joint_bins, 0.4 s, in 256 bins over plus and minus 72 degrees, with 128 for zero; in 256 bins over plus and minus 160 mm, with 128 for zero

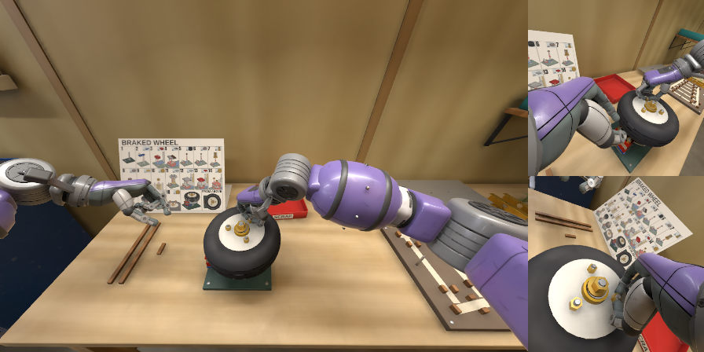R joints 94 29 -76 106 57 -65 30, 499 37 975, 1 0 -100, 68 73 1, 2, tips 15 34 106, 18 58 108, 7 45 63, -10 43 56. L joints 64 74 -39 97 128 -62 -4, 454 247 1046, -32 -67 -67, -90 43 0, 9, tips 15 -30 125, 15 -64 125, 6 -44 74, -10 -40 66. Torso joints 454. Base. Head 0 34. Camera 164 0 1358, 83 0 -56, 0 -100 0

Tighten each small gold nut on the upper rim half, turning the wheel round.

127 127 128 132 117 120 147 0 128 128 128 128 128 128 128 128 128 128 128 128 128 128 128 128 128 128 128 24 128 128 128 128 128 128 128 128 128 128 128 128 128 128 128 128 128 128
